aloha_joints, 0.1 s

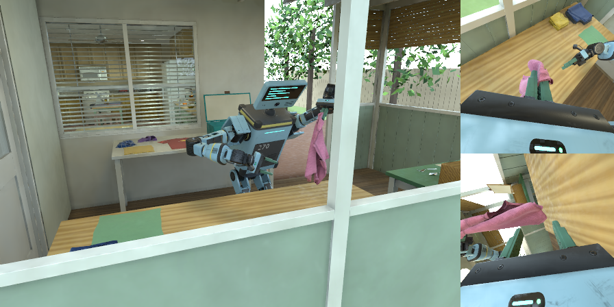R joints 67 84 -47 115 143 -37 23, 486 -282 1022, 42 84 -34, -15 -31 -94, 60. L joints 146 20 -88 71 123 -63 -11, 586 -21 1288, 30 -68 -67, -91 -41 2, 3. Torso joints 412. Base. Camera 1728 -1318 1547, -82 50 -26, 53 85 -2
[2.554, 0.353, -1.537, 1.233, 2.151, -1.100, -0.185, 0.03, 1.176, 1.461, -0.821, 2.003, 2.502, -0.648, 0.396, 0.54, 0.412, 0.000, 0.000, 0.000]

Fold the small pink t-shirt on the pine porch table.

[2.560, 0.361, -1.549, 1.254, 2.140, -1.069, -0.102, 0.00, 1.173, 1.462, -0.821, 2.021, 2.475, -0.628, 0.372, 0.54, 0.412, 0.000, 0.000, 0.000]
